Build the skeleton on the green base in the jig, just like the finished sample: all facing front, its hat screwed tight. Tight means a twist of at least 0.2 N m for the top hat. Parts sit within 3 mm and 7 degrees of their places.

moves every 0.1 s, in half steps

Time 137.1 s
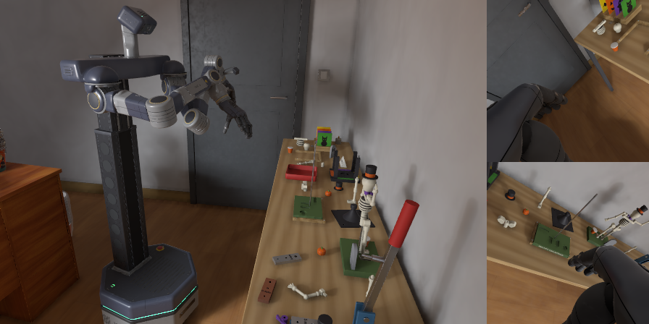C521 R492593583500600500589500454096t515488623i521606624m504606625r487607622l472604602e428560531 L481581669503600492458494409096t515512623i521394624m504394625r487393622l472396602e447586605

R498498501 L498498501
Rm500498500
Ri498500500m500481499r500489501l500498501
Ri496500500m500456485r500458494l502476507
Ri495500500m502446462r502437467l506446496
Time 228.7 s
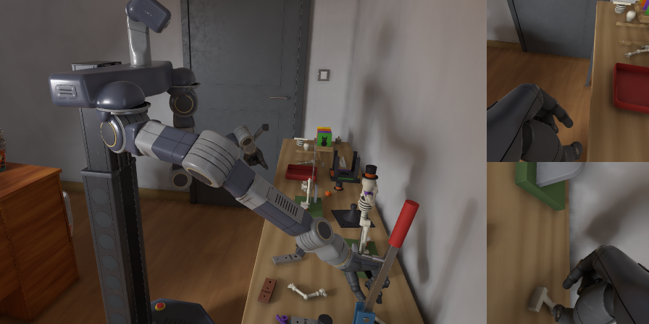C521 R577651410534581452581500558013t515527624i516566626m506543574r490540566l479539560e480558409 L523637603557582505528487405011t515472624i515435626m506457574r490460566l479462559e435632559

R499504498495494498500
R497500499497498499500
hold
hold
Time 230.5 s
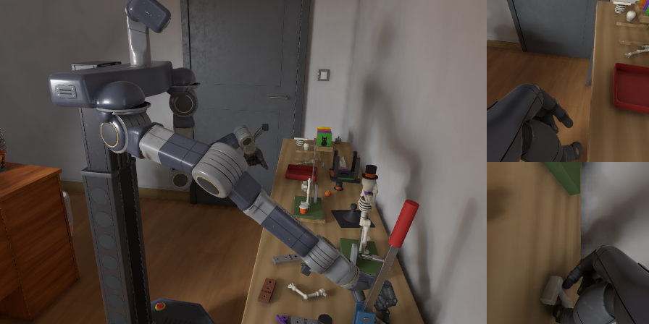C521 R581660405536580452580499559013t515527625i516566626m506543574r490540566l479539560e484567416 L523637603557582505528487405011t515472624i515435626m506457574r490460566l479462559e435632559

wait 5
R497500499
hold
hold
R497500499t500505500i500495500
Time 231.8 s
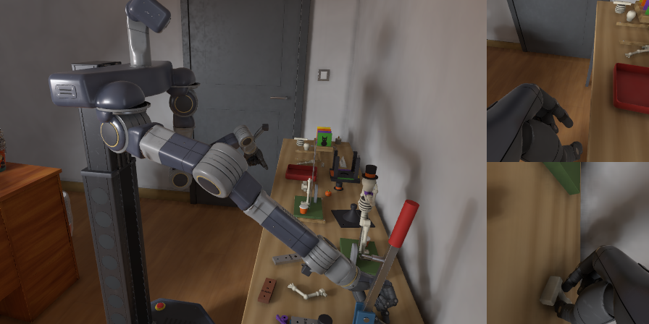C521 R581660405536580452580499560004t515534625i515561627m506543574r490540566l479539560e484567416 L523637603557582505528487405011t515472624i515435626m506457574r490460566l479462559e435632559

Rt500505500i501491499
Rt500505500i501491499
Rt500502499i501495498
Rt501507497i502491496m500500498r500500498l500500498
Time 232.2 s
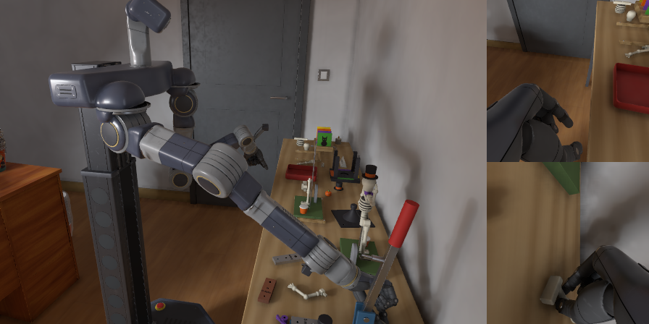C521 R581660405537580452580499559000t515536625i516557627m506543574r490540566l479539560e484568416 L523637603557582505528487405011t515472624i515435626m506457574r490460566l479462559e435632559

R495500498t501509496i502489495m500500497r500500497l501500497
R496486500i502490497m500500497r500500497
R496472500m500500497r500500497l501501497
R497466499t501506498i501493498m500500497r500500497
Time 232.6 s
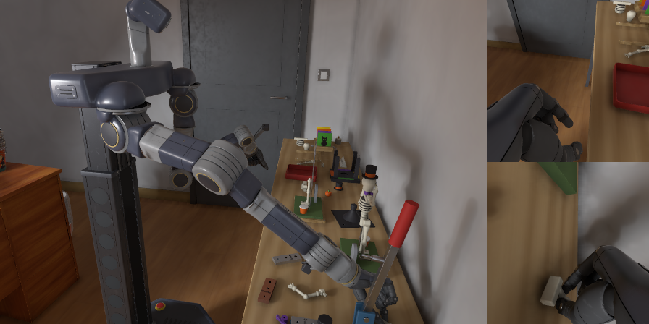C521 R581657404536580452580499559000t515537624i517556626m506543571r490540563l479539557e484564415 L523637603557582505528487405011t515472624i515435626m506457574r490460566l479462559e435632559

R498470501t501504499i500495498m500500497r500500497l500500498
R498480501m500500497r500501498l500501498
Rt501505499l500501499
R498498501
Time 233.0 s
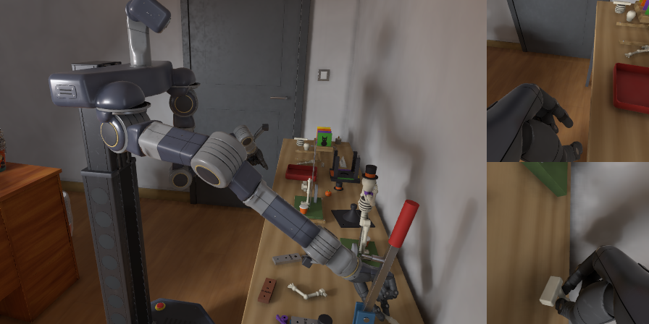C521 R581653404536580452580499559000t515536624i516556626m506544567r491541560l479540554e483561414 L523637603557582505528487405011t515472624i515435626m506457574r490460566l479462559e435632559

hold
hold
hold
R488482526510496502500 L501496488490504498500t500504500i500496500
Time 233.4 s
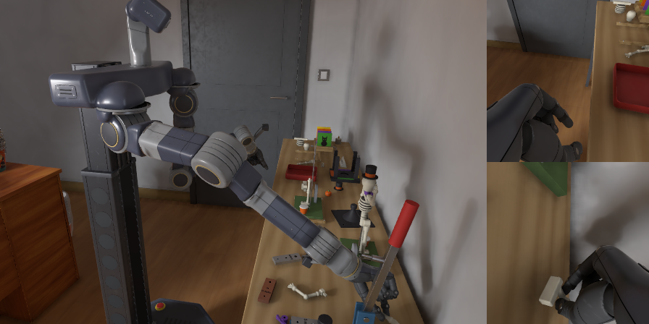C521 R580653405536580453580499560000t515536624i516556626m506544567r491541560l479541554e483561414 L523637602557582504527486405011t515472624i515435626m506457574r490460566l479462559e435632559

R475464551519490502500m500500501r499501501l500500501 L505492478480508496500
R465452567528488503500 L506490471475510494500
R461448577532486503500t501507498 L508490465470512492500
R461446582535484504500i501494498m500500499r500500499l500500499 L509490463467512491500
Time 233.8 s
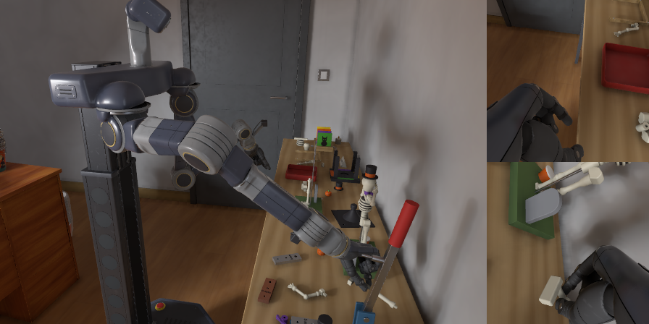C521 R573643421538589475574487566000t515536624i516556626m506544568r490541561l478541555e478551408 L525635594561578483518465408016t515476624i515431626m506457574r490460566l479462559e437632560

R461448584535484504500t501508498i501492498r500500498 L509490463468514493500
R463448583535484504500t501509497m500501498r500501498l500500498e486462493 L509490463468514493500
R463446583534484502500i502491497m500501497r500501498e489470494 L509490463467514491500
R463446583532484503500t501509497i502490497r500501498l500501498e484480490 L508490461467514491500
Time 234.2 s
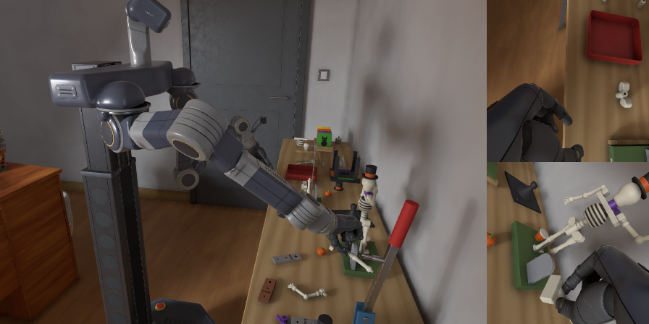C521 R565632441538593503566471569000t515537624i516556626m506545565r490542558l478541553e474543405 L528632585562566458506443418017t515476624i515431626m506457574r490460566l479462559e440632560

R461448582533482505500m500500498r500501498e487488491 L508490461468512493500
R463448583535482504500t501508498i501492497e490492493 L511490462468512493500
R465448582535484504500i501491497e493496494 L511492462468514493500
R463448583535484504500i501492497e496500495 L511492462467514491500
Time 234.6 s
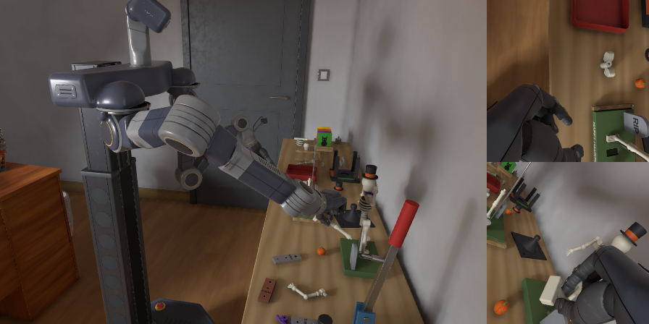C521 R557620460532589531558455568000t515536624i516556626m507545564r490543557l478542552e471540403 L530630575560550438495424435017t515476624i515431626m506457574r490460566l479462559e443632560

R462452581534484502500t501508498i501493498l501500500e498506496 L510492460467514491500
R468458574534484502500t501507498i501494498m500500501e504518498 L510492460467512491500
R474466567535484504500t500505498i500495498m500500502r500499502l501499501 L510492460468512493500
R478474558533484505500m500500503l501499502 L510492460468514493500
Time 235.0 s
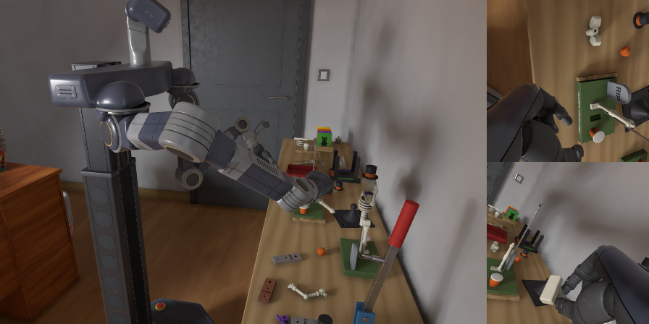C521 R551611477525578557552440561000t515536624i516556626m507544565r490542558l479541552e471543402 L533627565556529422485411456017t515476624i515431626m506457574r490460566l479462559e443632560

R482482552532484503500t501505499r500499502 L512492459467514491500
R484488547534484502500m500499502r500499502l500499502 L512492459467512491500
R487492543535484504500 L509494458468512493500
R488496541535484504500 L509494458470514492500
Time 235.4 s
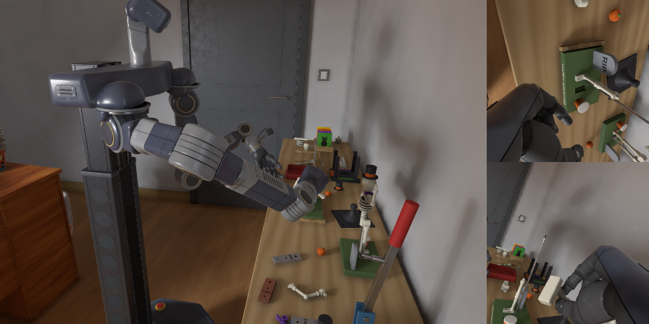C521 R548608488515561577547427549000t516536625i516556626m507544568r490541560l478540555e474553404 L536625555549505413476405481017t515476624i515431626m506457574r490460566l479462559e443632560

R490498540534484502500 L511494457469514490500
R493500536532486503500 L514492458467512491500
R493502536532486503500 L511492457468512493500
R493502536534484502500 L511492457468514493500
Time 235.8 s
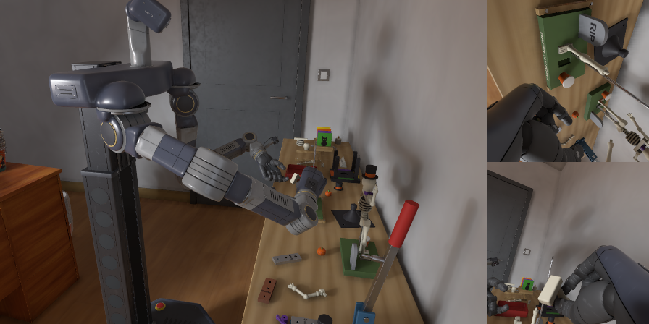C521 R546607497504540592543417534000t516536625i516556626m507543568r490541560l478540555e479567409 L538622546539480410469405508017t515476624i515431626m506457574r490460566l479462559e443632560

R493502536535484504500 L511494457468514493500
R493502536533484505500 L510494456467512491500
R493504536532484503500 L510492456467512491500
R492502535531486501500 L510492456470514492500
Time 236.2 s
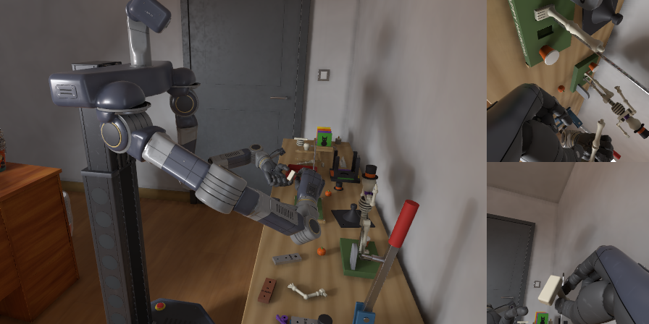C521 R544607505491515598542411518000t516536625i516556626m507543568r490541560l478540555e484581422 L541620536528455415466413534017t515476624i515431626m506457574r490460566l479462559e444632560

R493502532529486502500 L513492457470512492500
R495502527523490503500 L511494457471510494500
R494502520516492501500 L509494463473510495500
R495498509509496500500 L506494469480508494500
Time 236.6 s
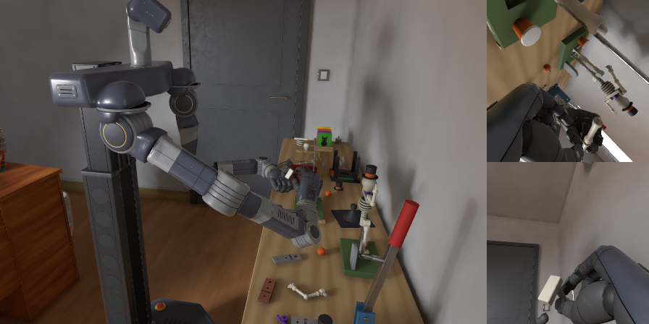C521 R543607511484500599542410507000t516536625i516556626m507543568r490541560l478540555e486590435 L543618528519437425465424555017t515476624i515431626m506457574r490460566l479462559e447632561

R496498502 L503494477485506496500
L501496488
R497498499500500500500
hold
hold
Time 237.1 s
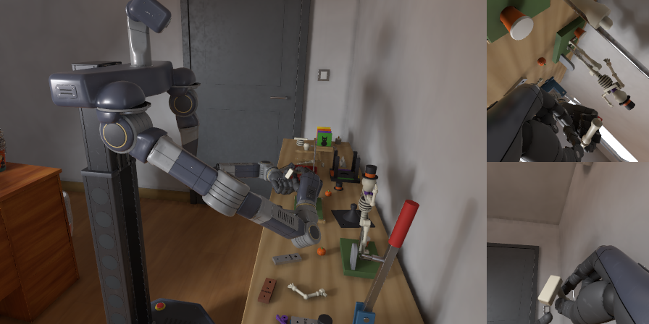C521 R543607510484499599543410506000t516536625i516556626m507543568r490541560l478540555e486590436 L544618525517433428466427559017t515476624i515431626m506457574r490460566l479462559e448632561

L499484483500502500500
L502472466500504500500
Rt500506498i501496499 L503470468
L502476475499502503500
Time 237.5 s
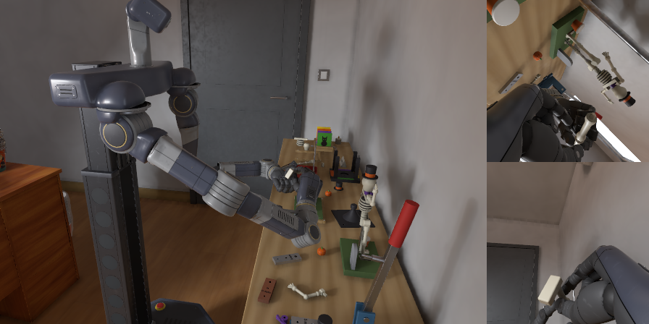C521 R543607510484499599543410506000t515536625i516556626m507543568r490541560l478540555e486590436 L545613520515433427467427560017t515476624i515431626m506457574r490460566l479462559e449632561

L502480479
L501484484
L499490489
hold
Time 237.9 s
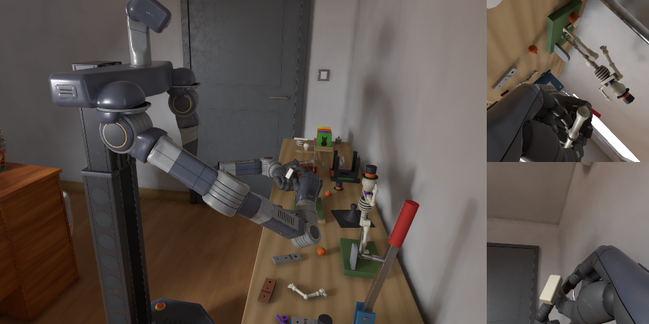C521 R543607510484499599543410506000t515537624i516557626m507543568r490541560l478540555e486590436 L545610517516433428468427560017t515476624i515431626m506457574r490460566l479462559e450632560

hold
hold
L498498501t500494500i500507500
hold
L500498500t500495500i500507499
